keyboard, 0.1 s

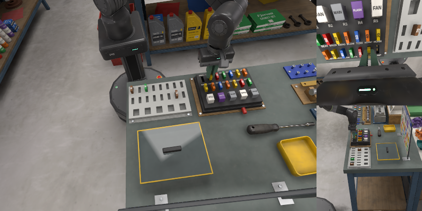R 163 525 448, 0 100 0, -100 0 -9, 8. Base. Camera 588, -8 86 51, 100 9 0

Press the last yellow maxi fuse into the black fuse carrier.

> f4 x8
